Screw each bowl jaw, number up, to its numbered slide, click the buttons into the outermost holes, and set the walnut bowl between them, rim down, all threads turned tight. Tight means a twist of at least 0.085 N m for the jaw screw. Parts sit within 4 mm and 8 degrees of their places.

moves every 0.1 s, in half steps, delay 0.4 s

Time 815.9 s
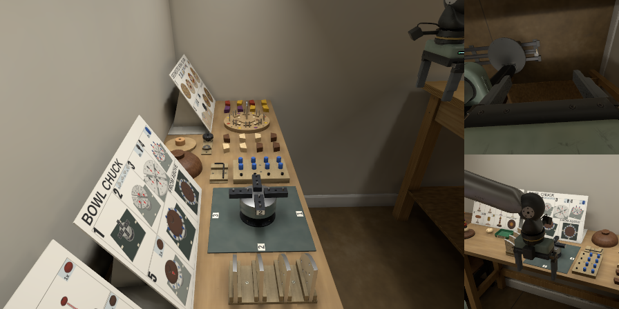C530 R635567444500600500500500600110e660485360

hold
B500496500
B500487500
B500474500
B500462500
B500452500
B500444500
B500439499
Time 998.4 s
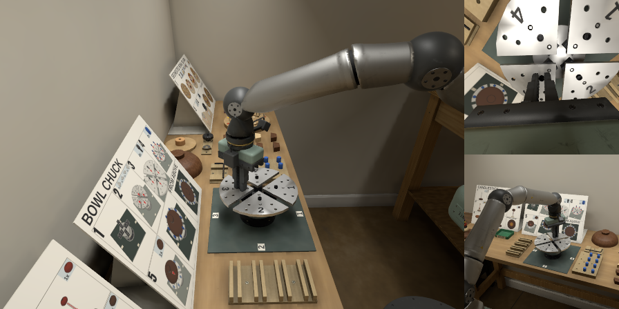C530 R502617406499600500568500427009e585531380

R500502500500552500510
R500502500500528498505
hold
R500502500500502500500
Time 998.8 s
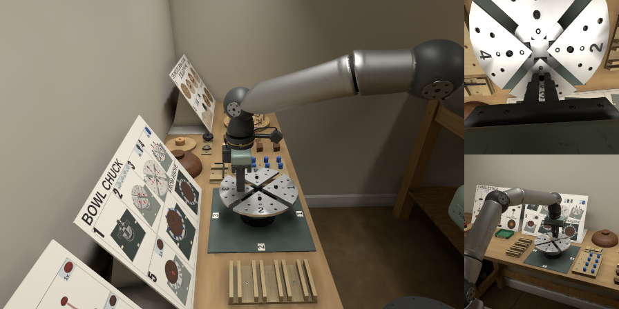C530 R502617406499600500495500400009e584534375

hold
hold
hold
hold
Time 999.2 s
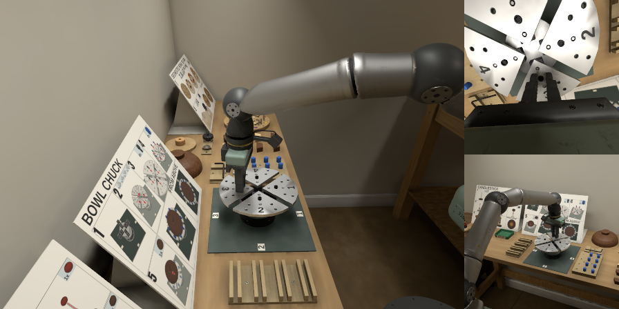C530 R502617405500600500477500403014e584535374

R500502502500452500500
R500500502500408500500
R500500502500396500500
R498502500500406500500
R500500500500436500500
R500500500500468500486
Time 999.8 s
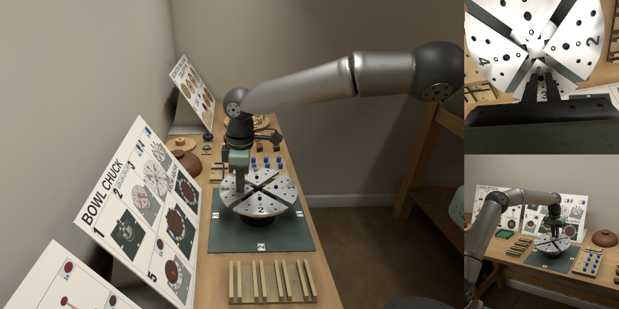C530 R502617406500600500501500400014e584534375

R500500500500486500500
hold
hold
hold
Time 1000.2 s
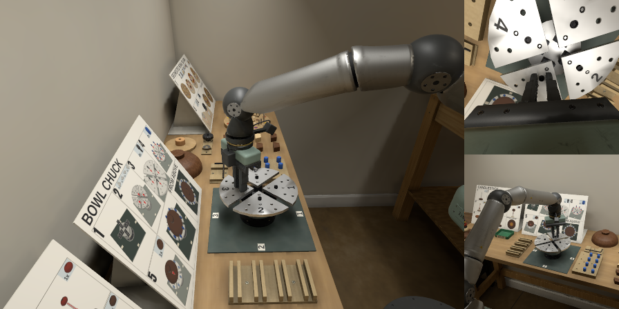C530 R502617406500600500557500417014e585532379

hold
R500500500500542500500
R500500500500584500500
R498500500500596500500
R500500500500592500500
R500500500500568500500
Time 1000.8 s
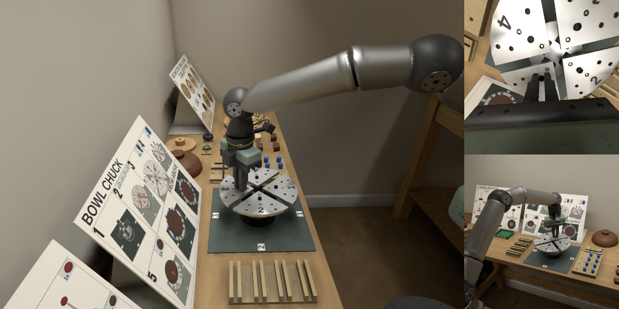C530 R502617406500600500560500420009e585532379

R500500500500540500510
R500500500502520500505
R500500500502508500500
R500500500500502500500
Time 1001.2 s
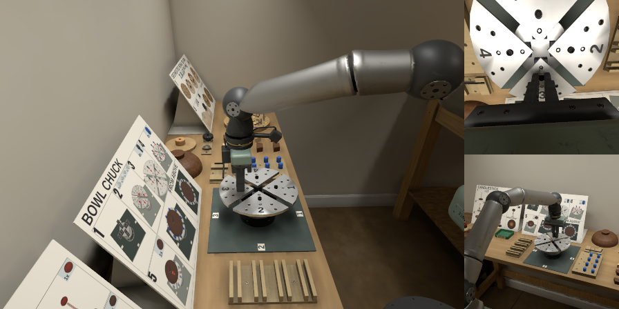C530 R502617406500600500497500400009e584534376

hold
hold
hold
hold
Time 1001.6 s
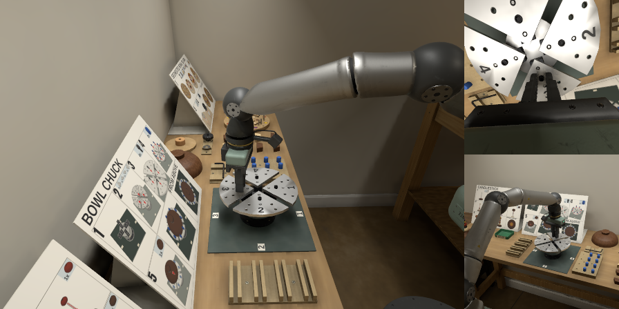C530 R502617406500600500477500403014e584535374

hold
R500494500
R500486502500494500500
R500472510500462500500
R501464520500426500500
R501464529500406500500
R500470535500398500500
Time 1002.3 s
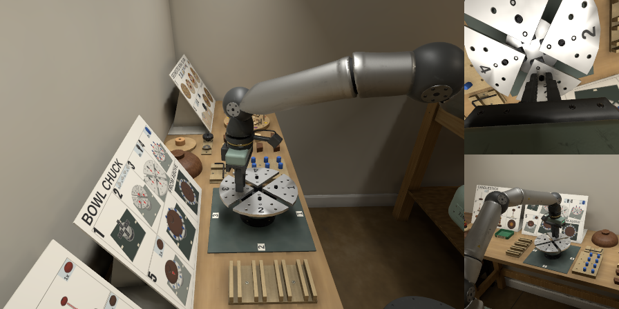C530 R502616406500600500477500403014e584535374

R499474540500398500500
R501478545500398500500
R501484545498396500500
R498488546500396500500
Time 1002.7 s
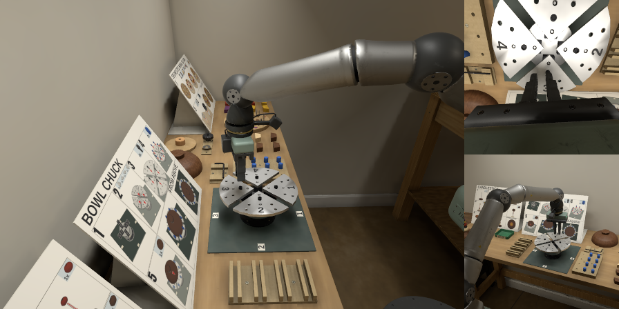C530 R502609410500600500525500403014e585531380

R498494546500398500500
R498498546502396500500
R494506548506398511500
R490510545510400522500
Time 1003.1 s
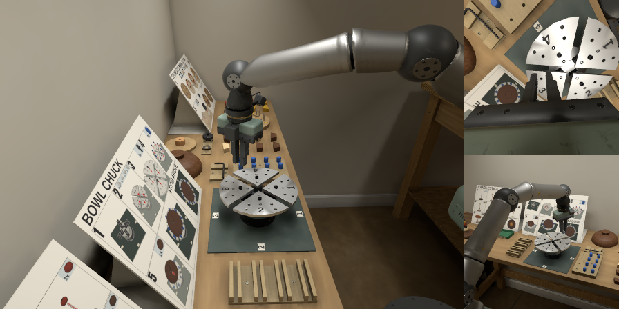C530 R502604419500600500587500450014e586530390

R488508545517404531500
R486512544522406538500
R487514542529410542500
R485516540538414541500
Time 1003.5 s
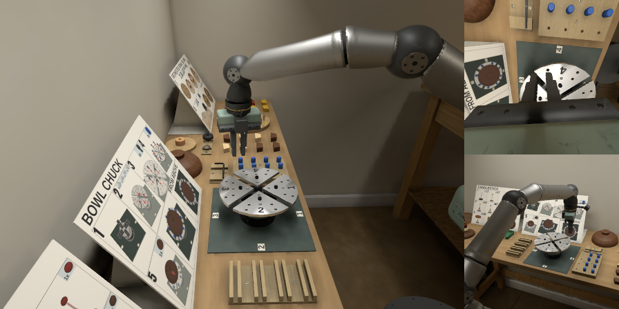C530 R501604430496600501596503527014e587530399

R485520538544418538500
R485522538549420537500
R487526540555420532500
R487532542560420526500
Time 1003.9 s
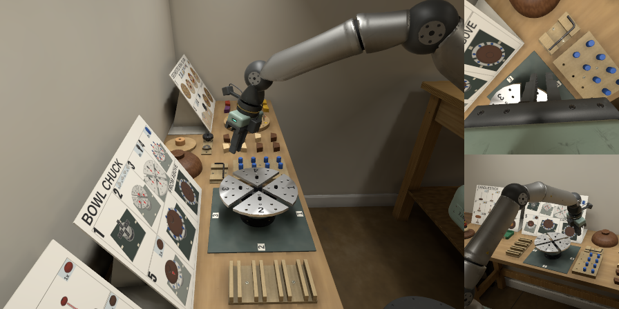C530 R498607440467594505551514585014e596519407

R487540540564420517500
R489546541568422507500
R490554535566422493500
R492560533562424480500
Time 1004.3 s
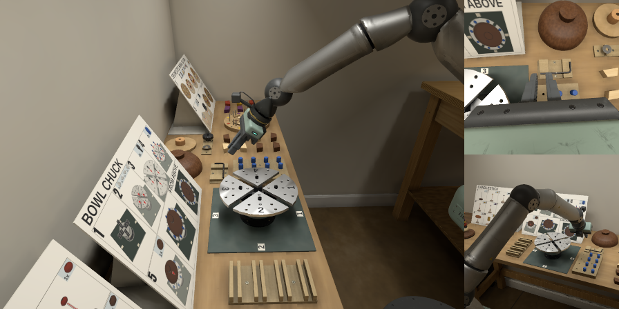C530 R495612448439579507491484598014e605518423

R495556528551430472500
R497546518540440468500
R498530510525458474500
R499516504513476484500
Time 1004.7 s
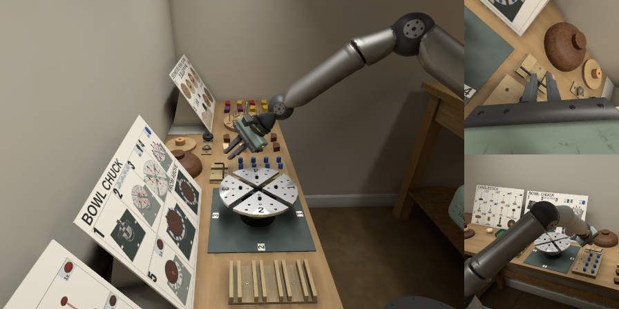C530 R492622456431573504442442557014e607530441

R500506502505490493500
R500502498
R500500498500500500500
hold
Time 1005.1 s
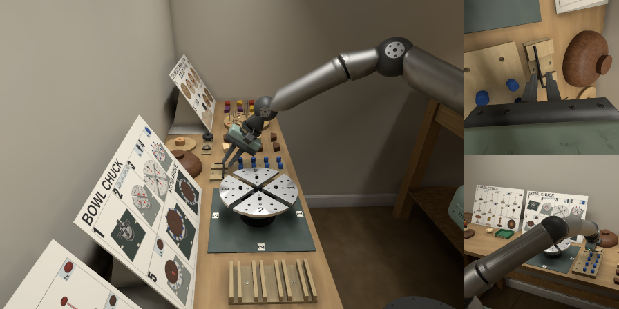C530 R491632461447585500415447505014e603544446

hold
R494508501
R488516500
R488522500
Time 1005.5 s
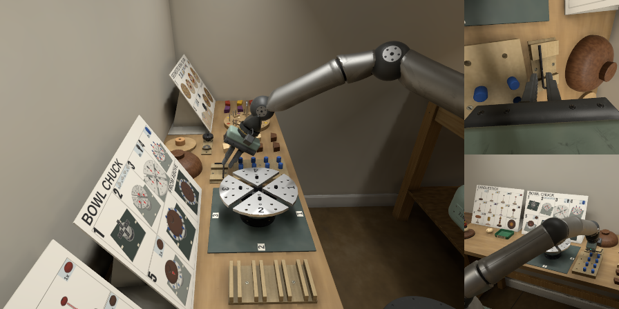C530 R491633461450586500414450500014e602545446

R490518500
R492512501
R494510499
hold
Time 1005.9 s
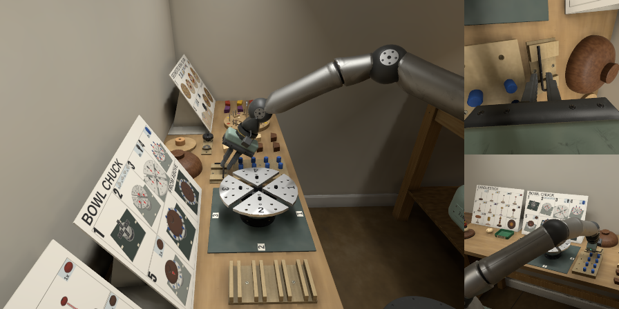C530 R489635461450586500414450500014e601547445

hold
R500500500500500500486
hold
hold
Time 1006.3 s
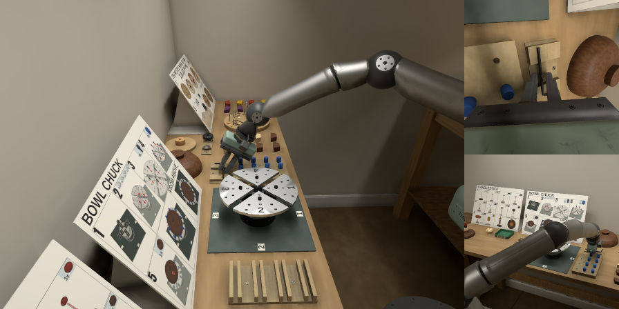C530 R488638461450586500414450500014e599551445

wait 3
R500494500
R500484500498504500500
R502470498486520508500
R505458493473540516500
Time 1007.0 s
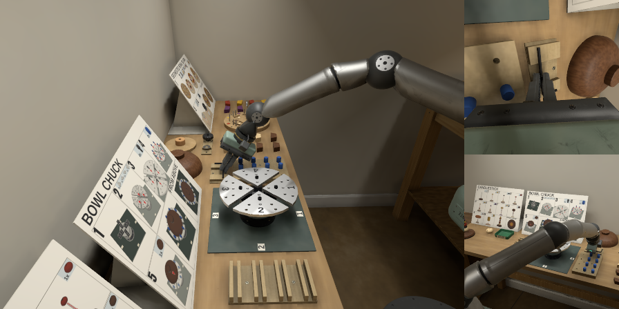C530 R488638461450586500414450500004e599551445

R513446486458560521500
R520438479447574526500
R527436474441578526500
R529438470435578524500
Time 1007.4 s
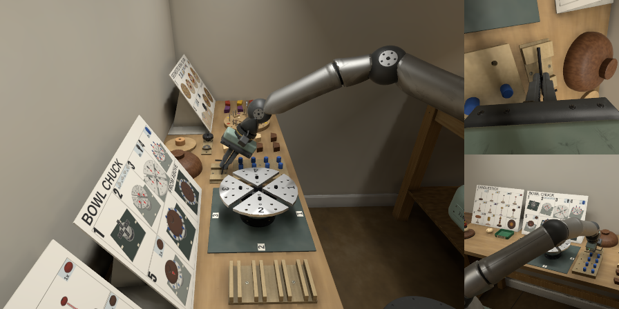C530 R488633461446584499416447513004e600548445

R532442469433576523500
R532442465433574523500
R533448461431572523500
R533454459429572523500
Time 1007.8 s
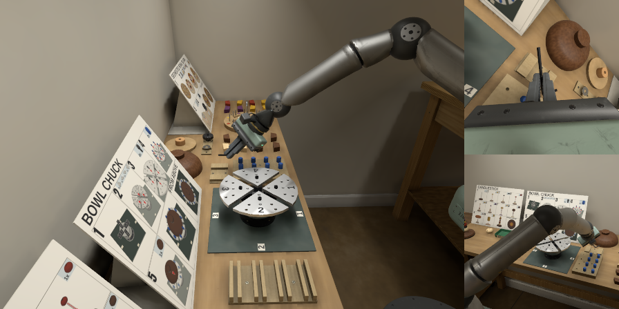C530 R493619455431573501452453574004e608531443

R536458457429570523500
R536464455429568524500e538474500
R536472453429568526500e536488514
R534480453429568526500e529498521
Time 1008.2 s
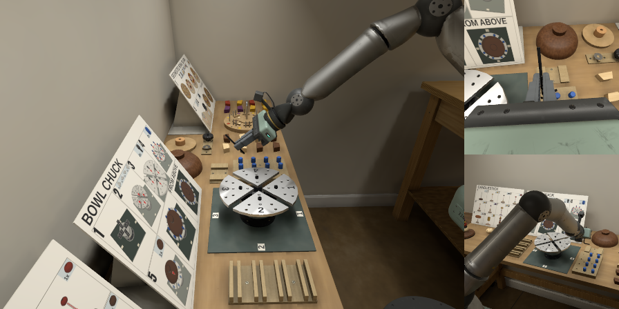C530 R501607448422562508509499600004e617517437

R532492453428566528500e517514531
R530504454428562530500
R525518462434554527500
R517526470441544523500
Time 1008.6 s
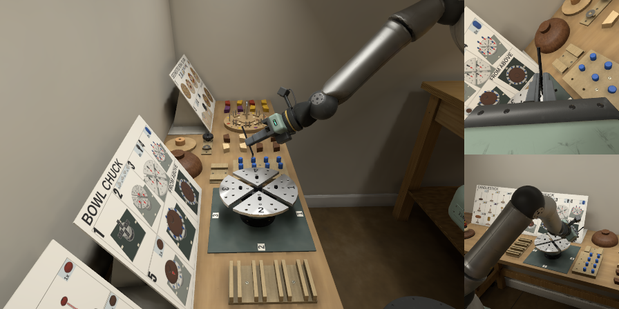C530 R509600438418554520552553567004e625510436

R509526483457528517500
R503522492474516512500
R501512496489506506500
R498504498496502501500
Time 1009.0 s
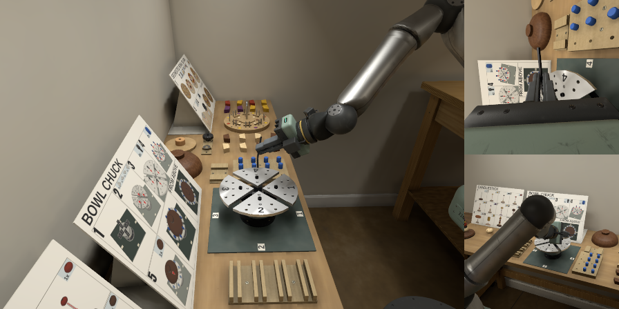C530 R515602428419551529554584504004e627516444

hold
hold
hold
R500504502502498500500
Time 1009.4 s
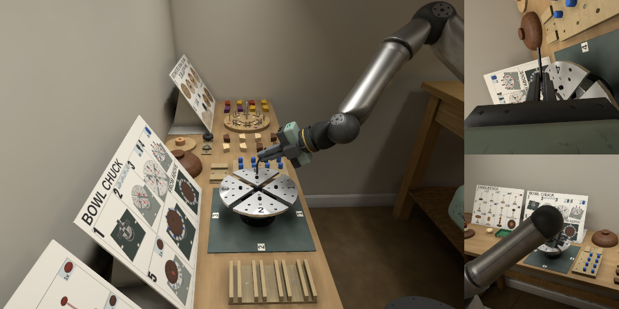C530 R516605427418550529547587483004e626524450

R500510500504498503500e498516512
R500510500502498502500
R500508500
R500508500
R500506500
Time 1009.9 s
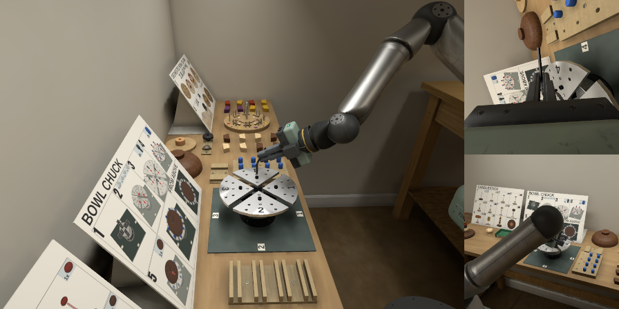C530 R516606427418550529547587483004e625524451

R500504500
R500504500500502500500
R502502498500514498500
R507500497500526498500
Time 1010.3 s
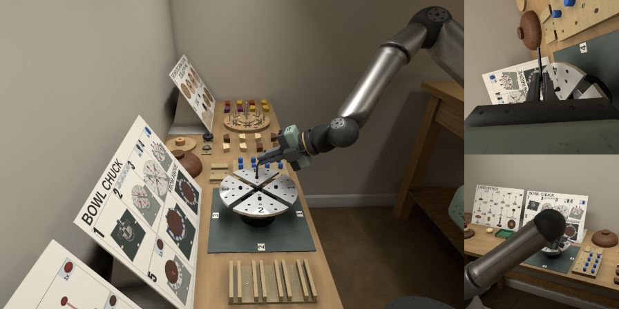C530 R516608427418549529546587484004e625527452

R509500495500528500500
R509500495500528502500
R509500495500526500500e468508482
R507500495500524500500
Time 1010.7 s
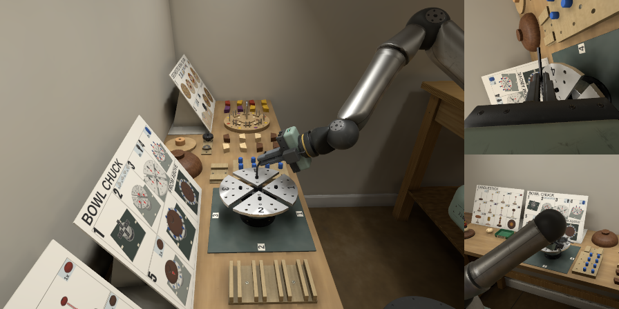C530 R516609427419549532546587482004e623527451

R507500497498520500500
R505500497498512500500
R500500500500496500500
R496500501500484500500
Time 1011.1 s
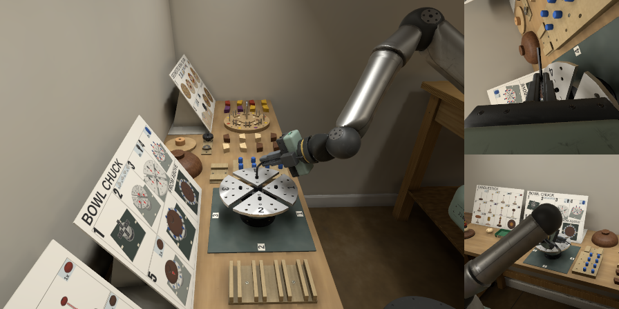C530 R518608426428549549541587474004e616527446

R493500503500480500500
R496500501500482500500
R498496502
R498492500
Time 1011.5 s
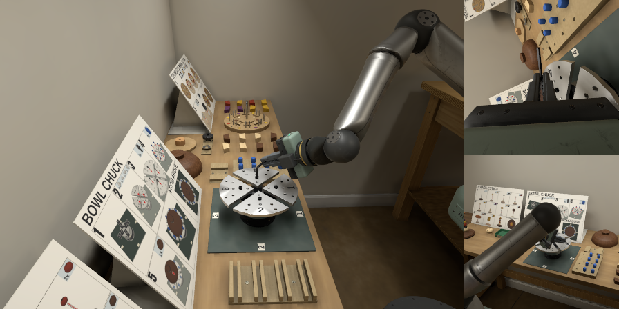C530 R519609426432549554539587471004e613527444

R500490500
R500488500
R500490500
R500492500
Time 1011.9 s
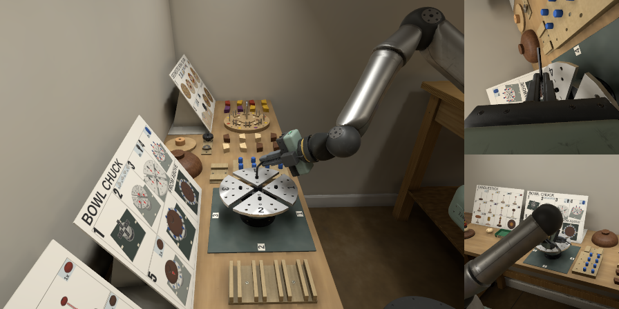C530 R518608426426549545542587475004e617526447

hold
hold
hold
R502496498
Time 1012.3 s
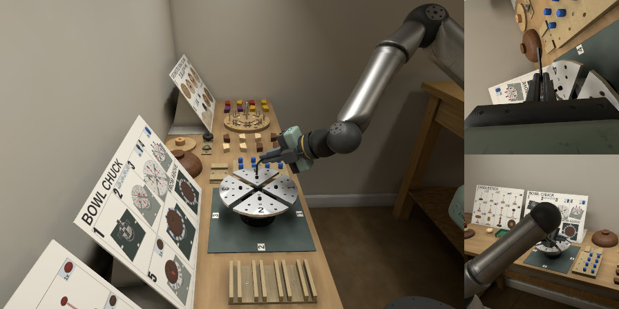C530 R518606426426549545543587475004e618524446

R507496493
R527500472500504500500e495498493
R547506451502508500500e486496485
R551502448502508500500
R544496459
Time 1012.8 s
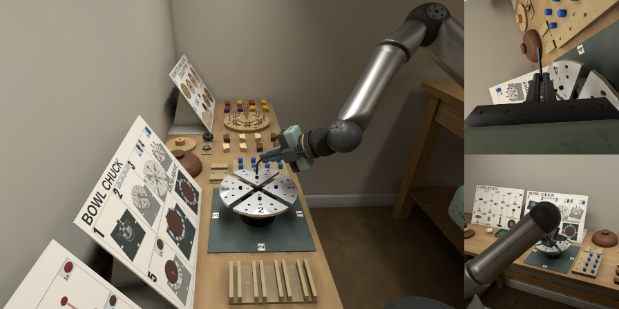C530 R518605426426549545543587475004e619524446

R526498476
R510504491
hold
hold
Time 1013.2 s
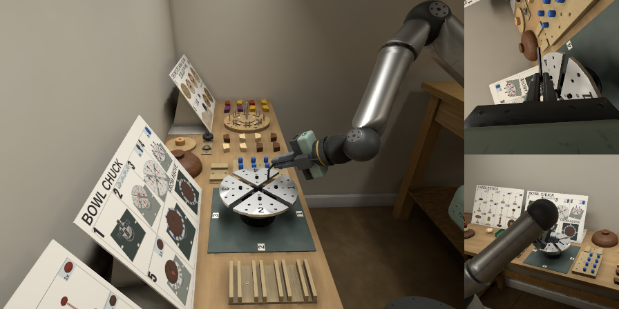C530 R527605417428549549541587474004e617522443

hold
hold
hold
R500504500
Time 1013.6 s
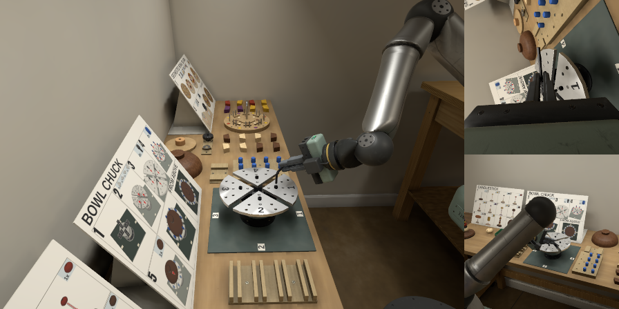C530 R530606414428549549541587474004e617521441

R500510500
R500510500
R500508500
R500506500
R500506500
R500506500
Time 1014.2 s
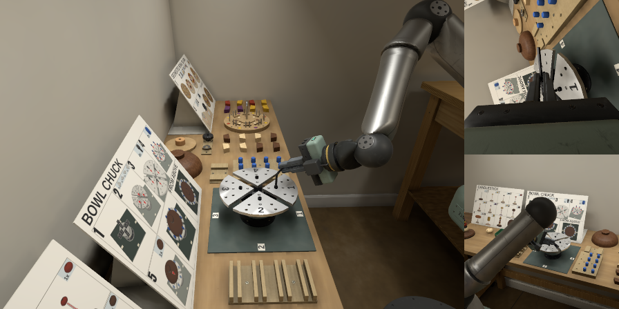C530 R530607414428549549541587474004e616522441

R500504500500504500500
R503502496500514500500
R507500495500526500500e468514482
R507500493500530500500
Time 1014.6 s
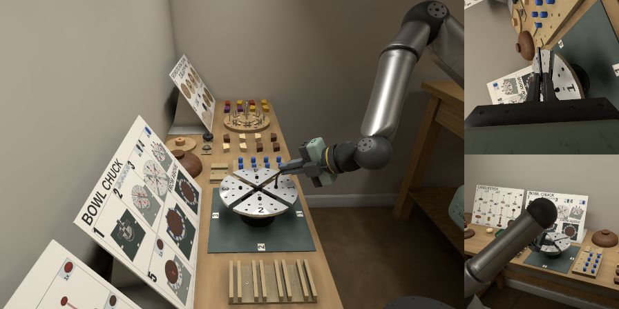C530 R530608414428549549541587474004e615523442

R507500493500528500500
R507500493498526500500
R505500495498524500500
R505500495500518500500
